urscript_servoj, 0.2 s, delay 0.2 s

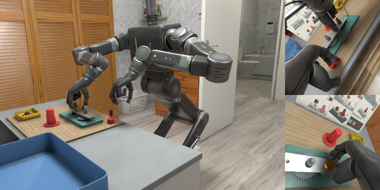R joints 83 6 -89 85 -139 96 -78, 536 32 66, 0 0 -100, 92 -40 0, 23, tips 15 28 124, 24 66 125, 5 66 125, -10 43 55, -22 42 50. L joints 55 61 -58 135 49 -71 41, 397 172 93, 0 0 -100, -88 47 0, 38, tips 16 -22 124, 24 -75 125, 6 -75 124, -10 -40 65, -21 -40 59. Torso joints 229. Base. Camera 996 966 361, -65 -72 -24, -74 68 -3
servoj([1.4438, 0.0990, -1.5591, 1.4851, -2.4267, 1.6811, -1.3682]) # right
rq_move(195) # right
set_thumb([0.015, 0.028, 0.124]) # right
set_index([0.024, 0.066, 0.125]) # right
set_middle([0.005, 0.066, 0.125]) # right
set_ring([-0.010, 0.043, 0.055]) # right
set_little([-0.022, 0.042, 0.050]) # right
servoj([0.9523, 1.0646, -1.0052, 2.3627, 0.8582, -1.2412, 0.7218]) # left
rq_move(154) # left
set_thumb([0.016, -0.022, 0.124]) # left
set_index([0.024, -0.075, 0.125]) # left
set_middle([0.006, -0.075, 0.124]) # left
set_ring([-0.010, -0.040, 0.065]) # left
set_little([-0.021, -0.040, 0.059]) # left
set_torso([0.229])
set_base([0.000, 0.000, 0.0000])

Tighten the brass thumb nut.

servoj([1.4648, 0.1197, -1.5540, 1.5161, -2.4112, 1.6602, -1.4188]) # right
rq_move(145) # right
set_thumb([0.015, 0.017, 0.124]) # right
set_index([0.024, 0.078, 0.125]) # right
set_middle([0.006, 0.076, 0.125]) # right
set_ring([-0.010, 0.041, 0.059]) # right
set_little([-0.022, 0.040, 0.053]) # right
servoj([0.9574, 0.9812, -1.0056, 2.3155, 0.7531, -1.3628, 0.8905]) # left
rq_move(138) # left
set_thumb([0.015, -0.017, 0.125]) # left
set_index([0.024, -0.076, 0.126]) # left
set_middle([0.006, -0.076, 0.125]) # left
set_ring([-0.010, -0.040, 0.066]) # left
set_little([-0.021, -0.039, 0.060]) # left
set_base([0.000, 0.000, -0.0001])
